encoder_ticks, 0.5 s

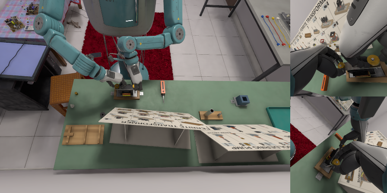R joints 61 18 -62 74 81 -68 -48, 496 -16 899, 0 -1 -100, -1 100 -1, 20, tips 15 28 124, 23 64 125, 7 64 125. L joints 47 13 -60 98 6 -105 82, 496 80 900, 0 0 -100, -89 -46 0, 18, tips 15 -30 124, 23 -63 125, 6 -63 124. Torso joints 349. Base. Camera 868 87 1558, -42 6 -90, 3 100 6
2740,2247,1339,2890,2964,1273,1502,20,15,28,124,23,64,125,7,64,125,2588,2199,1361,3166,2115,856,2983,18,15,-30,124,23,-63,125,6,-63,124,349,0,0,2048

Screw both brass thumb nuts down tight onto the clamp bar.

2675,2298,1347,3065,2700,1347,1957,1,17,54,115,22,51,121,6,52,120,2610,2317,1335,3240,2246,1064,2757,2,18,-54,116,22,-52,122,6,-53,121,349,0,0,2048
